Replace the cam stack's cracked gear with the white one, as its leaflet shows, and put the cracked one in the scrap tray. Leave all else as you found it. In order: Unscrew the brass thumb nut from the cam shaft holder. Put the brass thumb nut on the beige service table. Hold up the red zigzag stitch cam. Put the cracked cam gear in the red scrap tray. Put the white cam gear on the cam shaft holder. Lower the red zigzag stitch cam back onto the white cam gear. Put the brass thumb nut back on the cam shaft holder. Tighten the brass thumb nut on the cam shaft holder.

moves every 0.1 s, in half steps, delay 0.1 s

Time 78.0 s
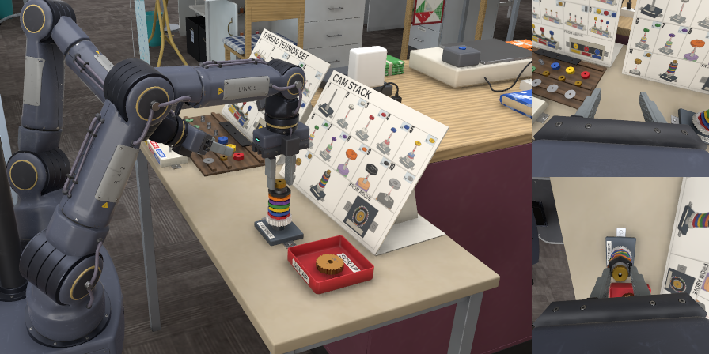C527 R509653538500600500572500570033e450585488 L476651583567550555563500422066e382578587

R498500499500380500500
R497498501500382500500
R497498501500380500500
R498500499500378500500
R498500499500382500500
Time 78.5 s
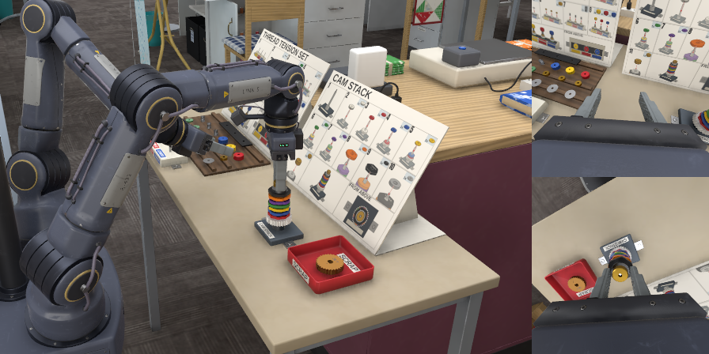C527 R509653538500600500469500595033e454587483 L476651583567550555563500422066e382578587

R498498499500382500500
R498498499500380500500
R498498499500378500500
R498498499500382500500
R498498499500382500500
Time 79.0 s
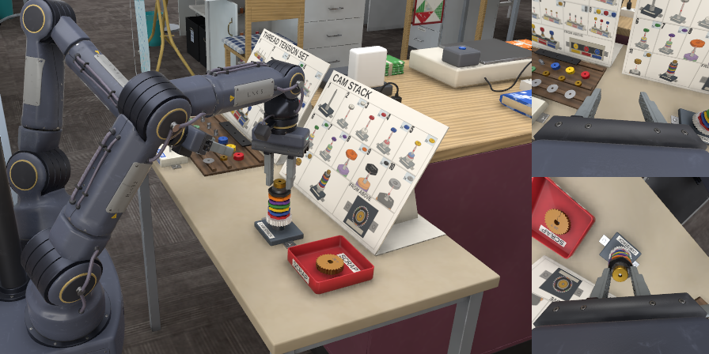C527 R509653538500600500401500513033e458589479 L476651583567550555563500422066e382578587

R498500499500382500500
R498500499500380500500
R498500499500380500500
R497498501500382500500
R497498501500378500500
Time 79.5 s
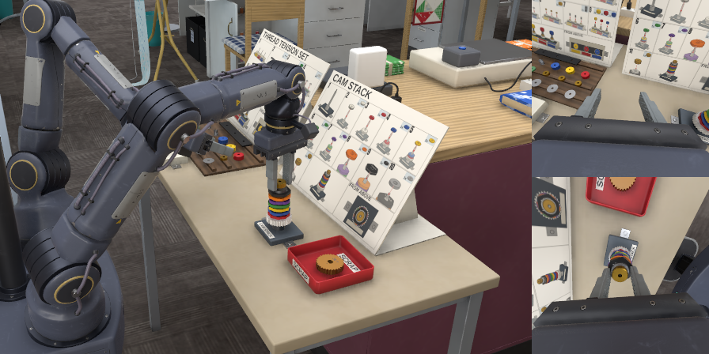C527 R509653538500600500444500417033e462591476 L476651583567550555563500422066e382578587

R498498499500382500500
R498500499500390500500
R498500499500408500466
R498498499500444500500
R498498499
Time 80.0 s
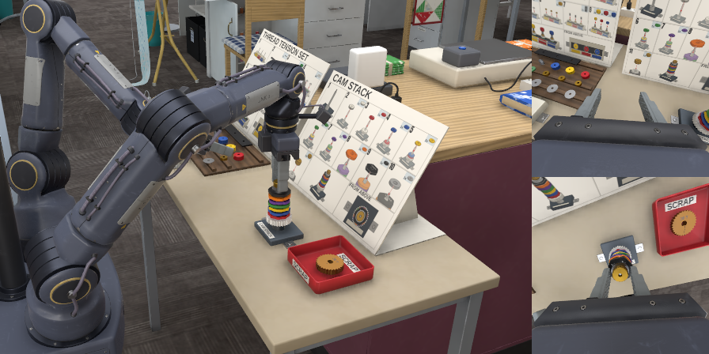C527 R509653538500600500537500407033e465594474 L476651583567550555563500422066e382578587

hold
R498500499501500498500
hold
R498500499500500500500
hold
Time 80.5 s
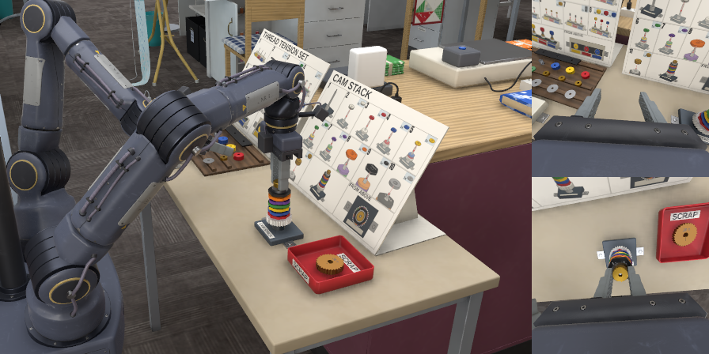C527 R509653538500600500540500408025e465594474 L476651583567550555563500422066e382578587

hold
R498500499500540500500
R498500499500580500500
R498500499500602500500
R498500499500614500500
R498500499500620500500
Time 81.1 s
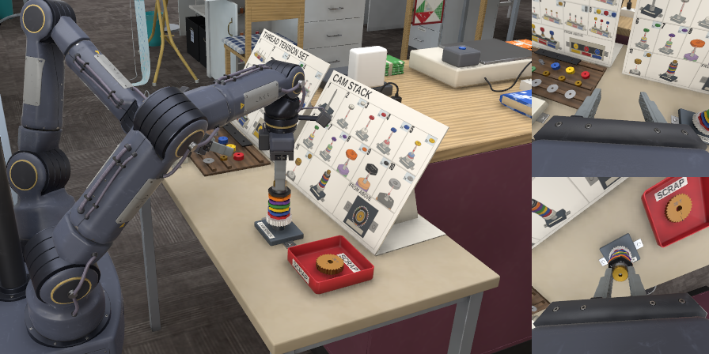C527 R509653538500600500481500402025e462592476 L476651583567550555563500422066e382578587

R498500499500620500500
R498500499500622500500
R498500499500618500500
R498500499500618500500
R498500499500618500500
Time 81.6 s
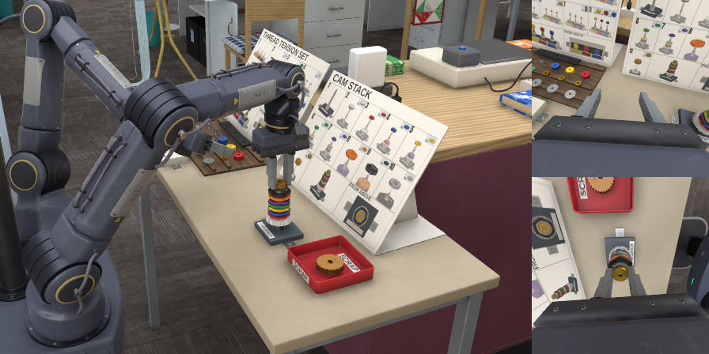C527 R509653538500600500404500473025e458589479 L476651583567550555563500422066e382578587

R498500499500622500500
R498500499500620500500
R498500499500620500500
R498500499500620500500
R498500499500620500500
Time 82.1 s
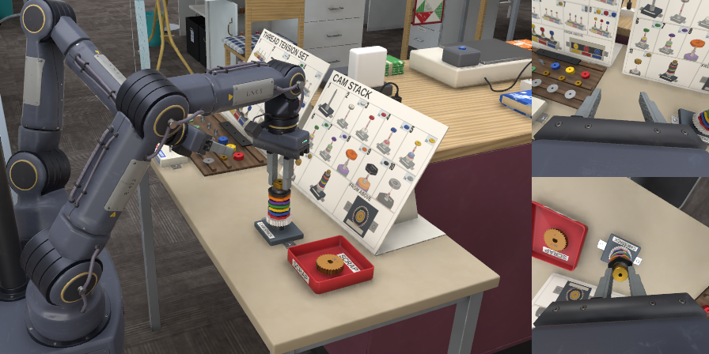C527 R510653538500600500434500576025e454587483 L476651583567550555563500422066e382578587

R498500499500618500500
R498500499500620500500
R498500499500618500500
R498500499500618500500
R498500499500620500500e490496513
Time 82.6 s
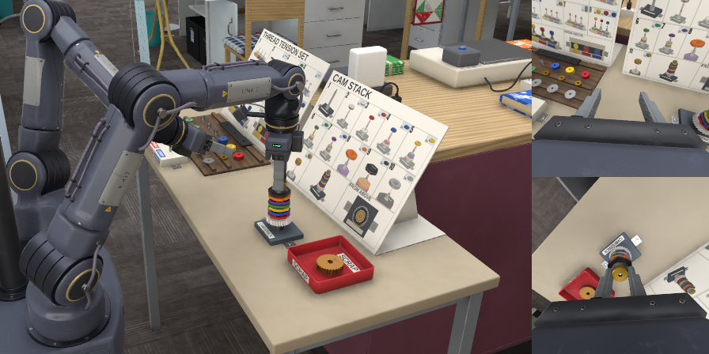C527 R510653538500600500539500592025e451586487 L476651583567550555563500422066e382578587

R498500499500620500500
R498500499500620500500
R498500499500620500500
R498500499500618500500
R498500499500612500500
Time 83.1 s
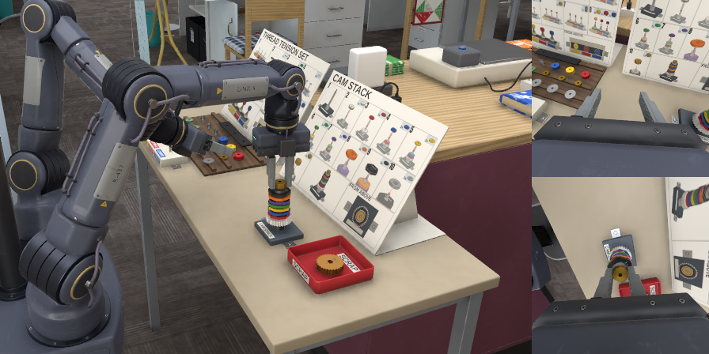C527 R509653538500600500600500506025e447585492 L476651583567550555563500422066e382578587

R498500499500592500510
R498500499500556500508
hold
hold
hold
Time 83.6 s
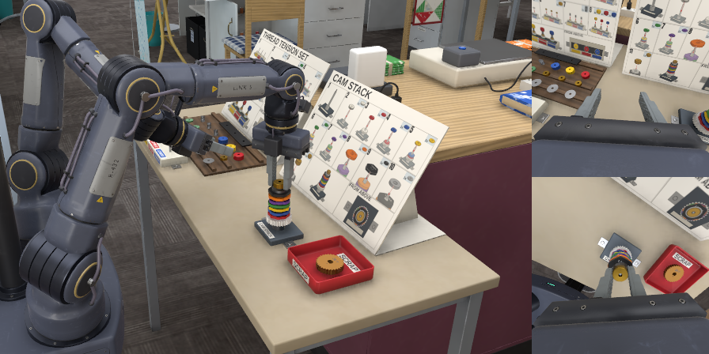C527 R509653538500600500588500452031e445584494 L476651583567550555563500422066e382578587

hold
R497498498500494500500
R498498499500462500500
R498498499500424500500
R498498499500398500500
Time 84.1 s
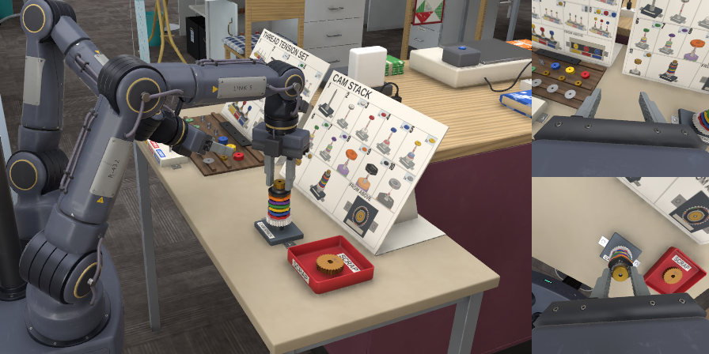C527 R509654538500600500595500470033e446585493 L476651583567550555563500422066e382578587

R498498499500386500500
R498498499500382500500
R498498499500380500500
R498498499500382500500
R498500499500382500500
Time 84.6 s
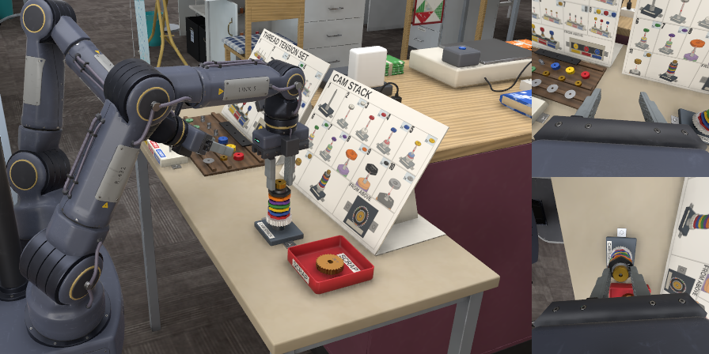C527 R509653538500600500571500570033e450585488 L476651583567550555563500422066e382578587

R498500499500380500500
R498498499500380500500
R497498501500380500500
R498500499500382500500
R498500499500380500500
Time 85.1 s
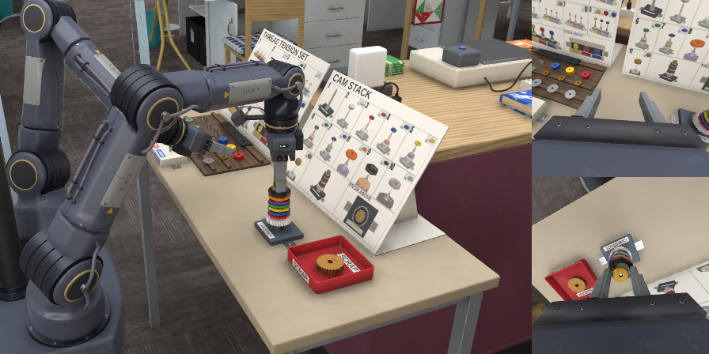C527 R509653538500600500469500595033e454587483 L476651583567550555563500422066e382578587

R498498499500380500500
R498498499500382500500
R498498499500380500500
R498500499500382500500
R497500501500378500500
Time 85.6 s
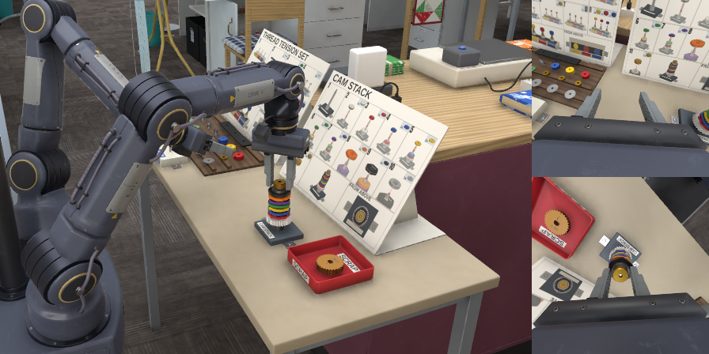C527 R509653538500600500401500514033e458589479 L476651583567550555563500422066e382578587

R498498499500382500500
R498498499500380500500
R498500499500380500500
R497500501500380500500
R498498499500380500500
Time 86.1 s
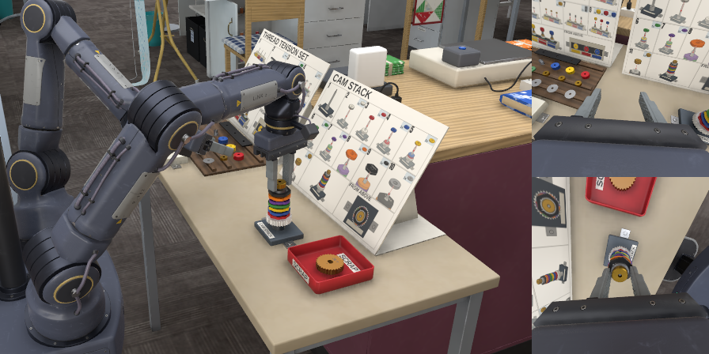C527 R509654538500600500444500417033e462591476 L476651583567550555563500422066e382578587

R498498499500384500500
R498498499501392498500
R498498499501406498467
R497498501500442500500
hold
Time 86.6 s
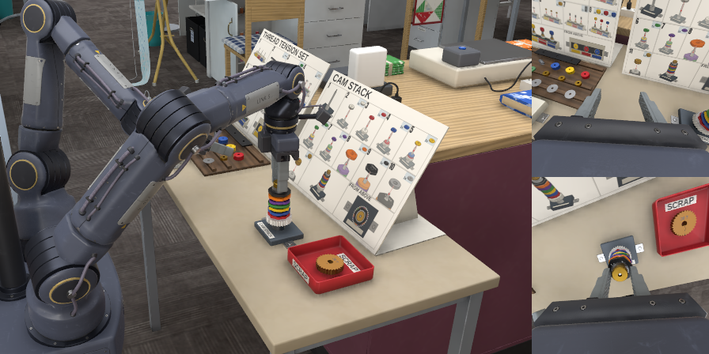C527 R509653538500600500537500407033e465594473 L476651583567550555563500422066e382578587

R497500501500498500500
R498498499
hold
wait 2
R498498499500540500500
R498498499500580500500
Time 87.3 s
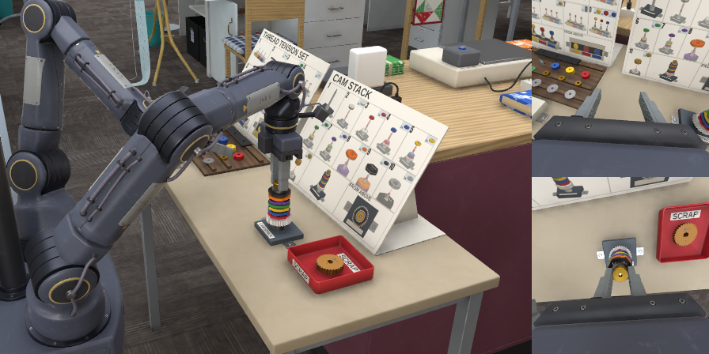C527 R509653538500600500537500407025e465593474 L476651583567550555563500422066e382578587

R498500499500602500500
R498500499500614500500
R498500499500620500500
R498500499500620500500
R498500499500622500500
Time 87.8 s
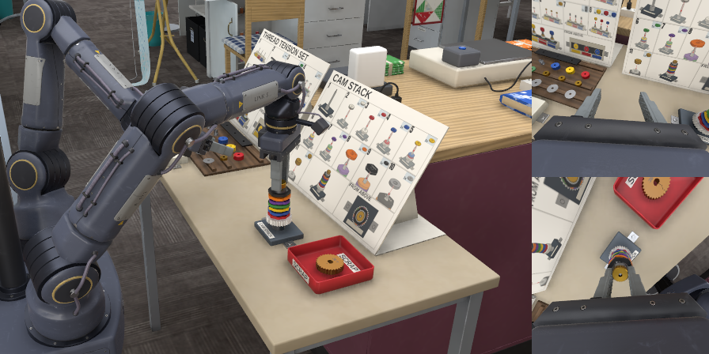C527 R509654538500600500441500419025e461591477 L476651583567550555563500422066e382578587

R498500499498620499500
R498500499498620499500
R498500499500620500500
R498500499500618500500
R498500499500618500500
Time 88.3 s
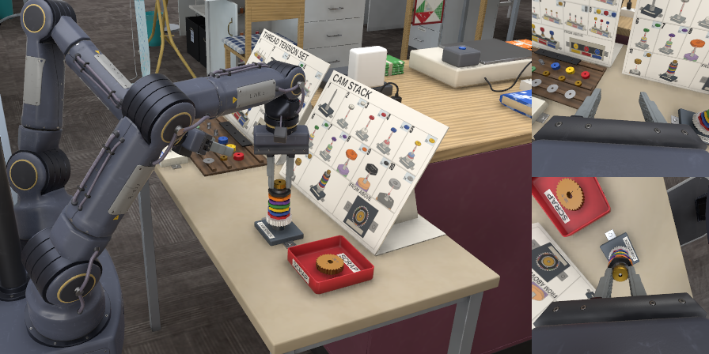C527 R509654539500600500402500518025e457588480 L476651583567550555563500422066e382578587

R498500499500620500500
R498500499500620500500
R498500499500620500500
R498500499500622500500
R497500498500620500500
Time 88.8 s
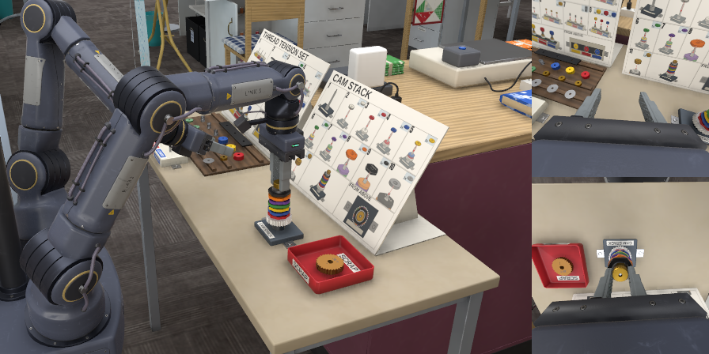C527 R510654538500600500473500596025e453586484 L476651583567550555563500422066e382578587

R497500498500620500500
R497500498500620500500
R497500498500620500500
R497500498500622500500
R497500498500620500500
